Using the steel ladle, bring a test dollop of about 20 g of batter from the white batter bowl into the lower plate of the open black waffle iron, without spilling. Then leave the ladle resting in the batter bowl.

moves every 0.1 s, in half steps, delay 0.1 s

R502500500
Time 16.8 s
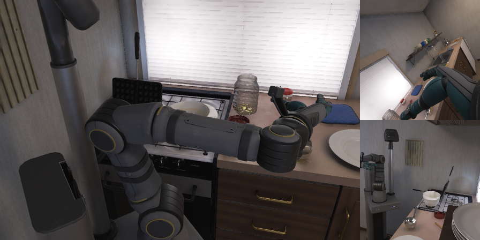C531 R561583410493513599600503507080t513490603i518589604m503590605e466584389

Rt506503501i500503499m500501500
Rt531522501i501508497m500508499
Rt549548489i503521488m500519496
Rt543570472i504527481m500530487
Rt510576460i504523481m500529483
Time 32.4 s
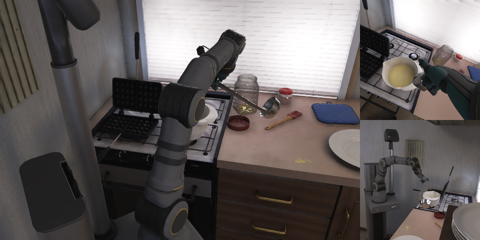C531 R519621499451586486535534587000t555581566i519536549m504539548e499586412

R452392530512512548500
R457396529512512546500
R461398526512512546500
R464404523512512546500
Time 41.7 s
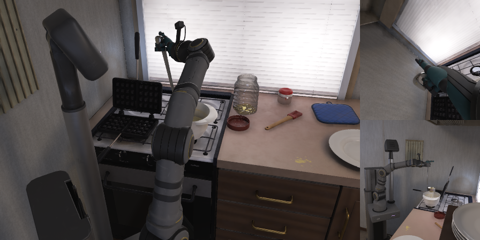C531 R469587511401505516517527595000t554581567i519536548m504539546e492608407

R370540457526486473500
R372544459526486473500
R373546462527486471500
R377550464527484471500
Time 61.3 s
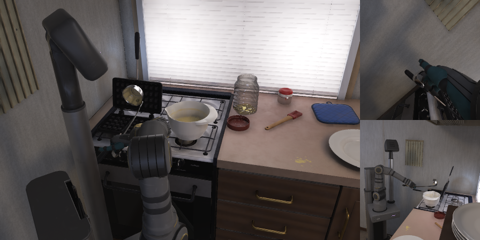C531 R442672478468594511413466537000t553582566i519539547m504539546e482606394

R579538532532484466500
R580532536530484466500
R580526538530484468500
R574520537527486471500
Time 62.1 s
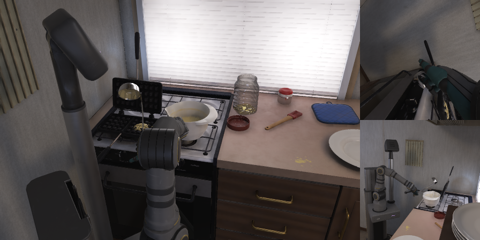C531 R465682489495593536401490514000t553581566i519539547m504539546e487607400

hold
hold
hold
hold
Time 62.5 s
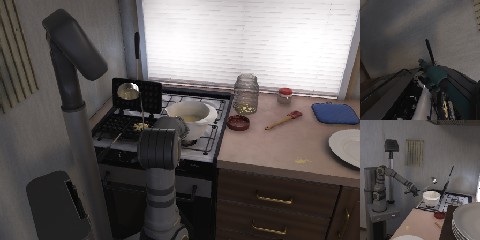C531 R466682489497593538401491513000t553581566i519539547m504539546e487607400

R502498500502500502500
hold
hold
hold
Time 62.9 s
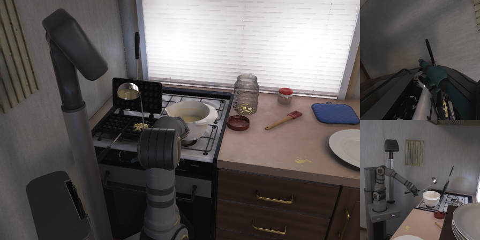C531 R466682489496592538401491513000t553581566i519539547m504539546e487607400

hold
hold
hold
hold
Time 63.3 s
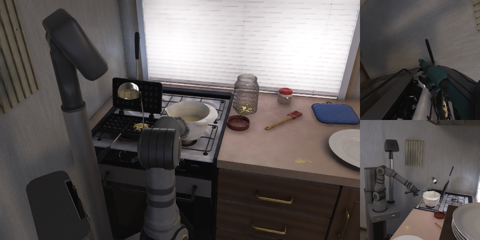C531 R466682489496592538401490513000t553581566i519539547m504539546e487607400

hold
hold
hold
hold
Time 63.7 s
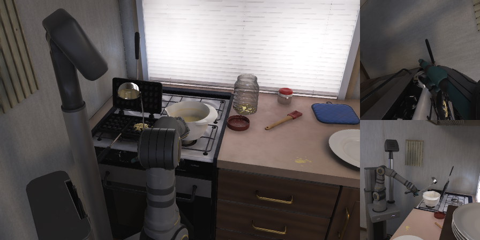C531 R466682489496592538401490513000t553581566i519539547m504539546e487607400

hold
hold
hold
hold
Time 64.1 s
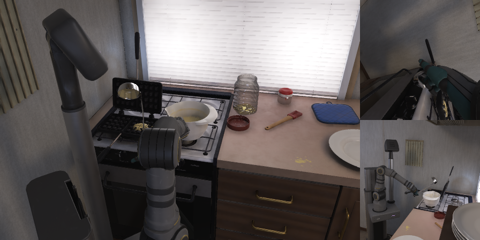C531 R466682489496592538401490513000t553581566i519539547m504539546e487607400

hold
R497498495500502502500
R488494489497504505500
R468488479489508514500
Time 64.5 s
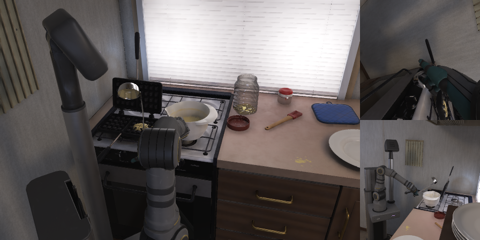C531 R466682489496593538401490513000t553581566i519539547m504539546e487607400

R450480468481512522500
R434472463476514527500
R429466462473516531500
R428460466470518532500
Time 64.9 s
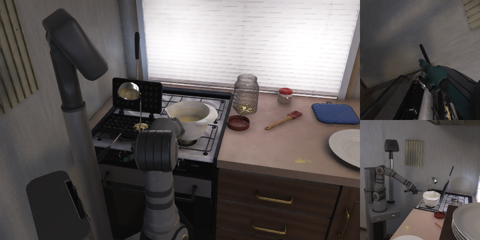C531 R460680486490594531403484519000t553581566i519539547m504539546e485606397

R431454468470518532500
R432450473470518532500
R436446476470516532500
R438442482470516532500
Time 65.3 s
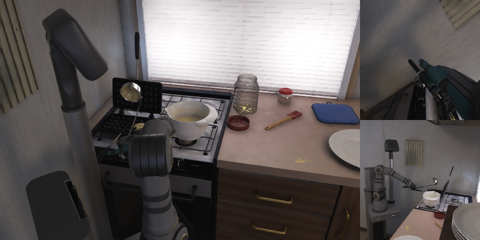C531 R446673479474595515411471534000t553581566i519539547m504539546e482606393

R441438487472516533500
R444432492472518533500
R448430495472518533500
R451426497470518532500
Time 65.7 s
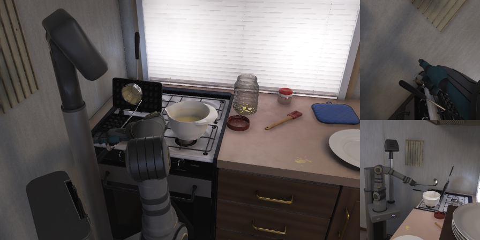C531 R435663476458591502421462548000t553581566i519539547m504539546e481606391

R454426502472516533500
R459424507472516533500
R463420510472516533500
R466418513472518533500
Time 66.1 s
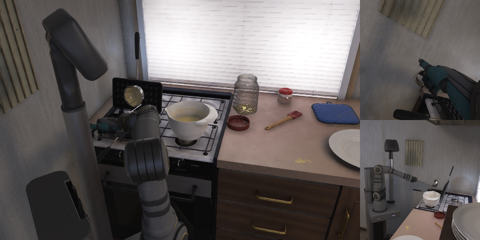C531 R427652476444582493432459561000t553582566i519539547m504539546e480606390

R470416516472518533500
R473416519472518533500
R477416521472516533500
R480416524472516533500
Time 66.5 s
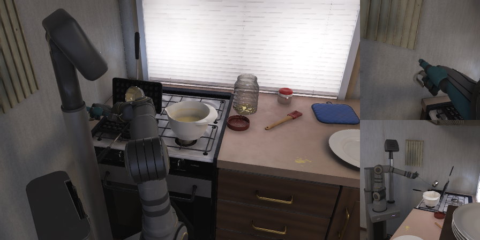C531 R420637479427567486448459575000t553582566i519539547m504539546e481606391

R484416527472518533500
R489416530472518533500
R493416533472518533500
R496416536472518533500
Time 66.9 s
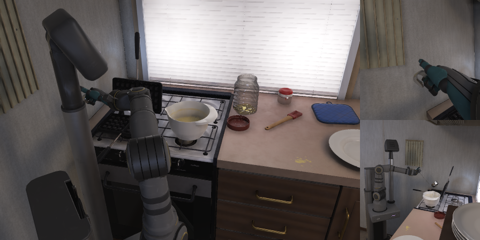C531 R417625483416552484461464585000t553582566i519539547m504539546e481606393

R500418537472518533500
R508422539472518533500
R518424539474518533500
R538428539474518533500
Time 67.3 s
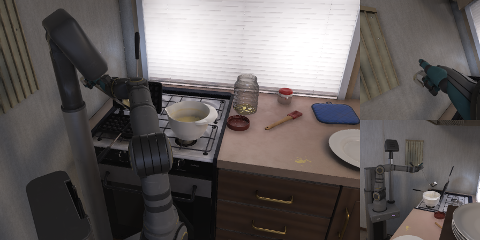C531 R415611489407533485476473593000t553582566i519539547m504539546e482606395

R559432540475516531500
R586438536475516529500
R607444534477514528500
R624450534478514526500
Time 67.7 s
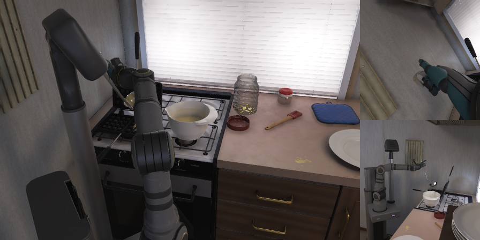C531 R421598495401513491489485598000t553582566i519539547m504539546e483606397

R628452532480514526500
R631458535480514524500
R632460533480514524500
R631464535480512524500
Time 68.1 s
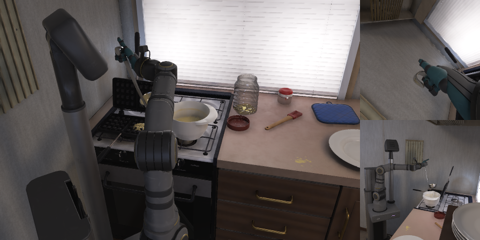C531 R440590501400497499499497600000t553581566i519539547m504539546e485607399

R632466533480512524500
R631470535480512524500
R632472533481512522500
R630474533481512522500
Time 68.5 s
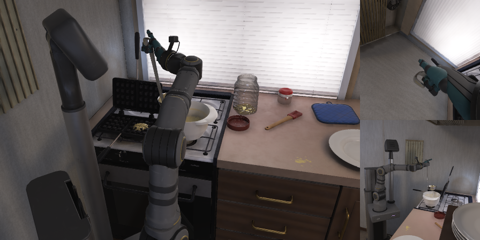C531 R464583508402482508506511599000t553581566i519539547m504539546e490607403

R622478531483512521500
R597484524488510518500
R564490514491506512500
R533494507
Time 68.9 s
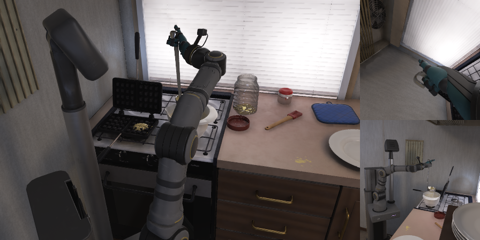C531 R484579514406471516510522597000t553581567i519539547m504539546e496610410

hold
R504498499500502500500
hold
hold
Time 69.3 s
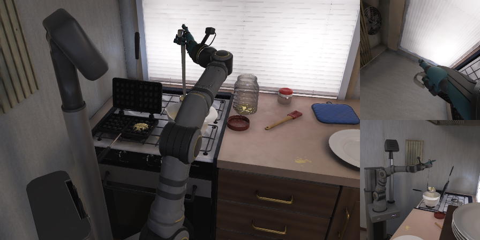C531 R488578515407469518511524596000t554581567i519539547m504539546e498610411

hold
R499502494503500497500
R495510487507500495500
R484528472517500489500
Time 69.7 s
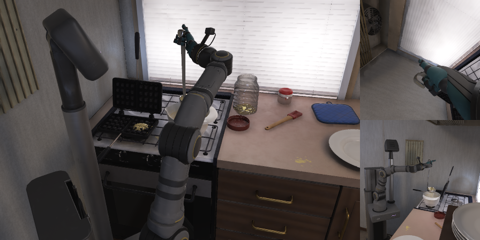C531 R488579515407469519512524596000t554581567i519539547m504539546e497610411

R473548455528498486500
R465566443535498481500
R463580436539498480500
R463590436542498478500
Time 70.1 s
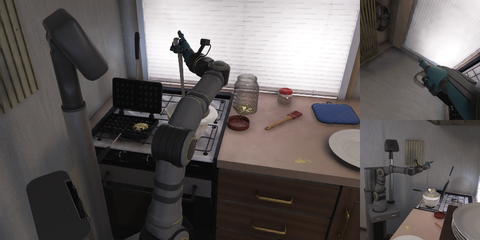C531 R485584510405473516512514598000t554581567i519539547m504539546e493608405

R464596439542498478500
R467602444538498478500
R471608446533498479500
R474608451529498482500
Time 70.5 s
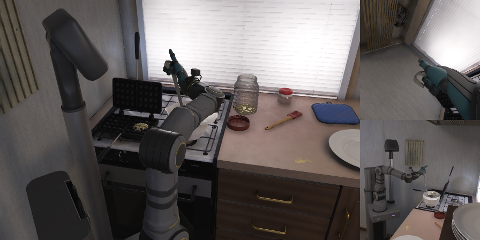C531 R478601499402482510512487598000t553581567i519539547m504539546e488607398

R478602458526498483500
R484582470519498488500
R490562479512498490500
R494538489
